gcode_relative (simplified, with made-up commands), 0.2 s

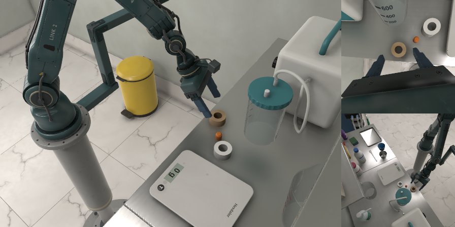R 340 310 70, 47 13 -87, 28 -96 0, 78. Camera 663 -229 706, -46 50 -73, 78 62 -6

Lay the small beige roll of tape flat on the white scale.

G91 G1 X8.3 Y1.4 Z-21.8
